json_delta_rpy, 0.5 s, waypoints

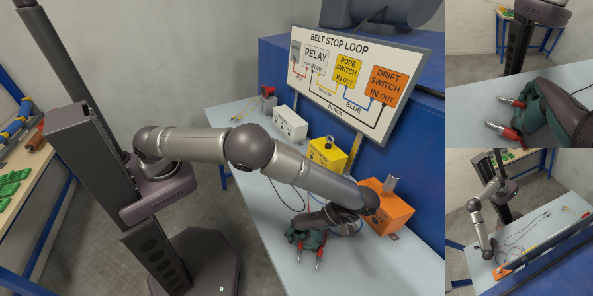R 299 -416 -4, -34 -18 -92, -48 88 0, 5, tips 18 31 106, 19 58 108, 6 43 74, -10 40 66, -21 39 59. Base. Camera 1 -566 652, 37 69 -62, 83 -55 -11

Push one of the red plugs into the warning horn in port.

{"arm": {"position": {"x": 0.6, "y": -0.6, "z": 1.8}, "grip": 0.00, "thumb": {"thumb_x": 1.3, "thumb_y": 18.6, "thumb_z": -8.4}, "index": {"index_x": 3.1, "index_y": -14.9, "index_z": -9.2}, "middle": {"middle_x": 0.1, "middle_y": 0.1, "middle_z": -5.6}, "ring": {"ring_x": 0.0, "ring_y": 0.0, "ring_z": -4.6}, "little": {"little_x": 0.8, "little_y": 1.1, "little_z": -4.5}}}
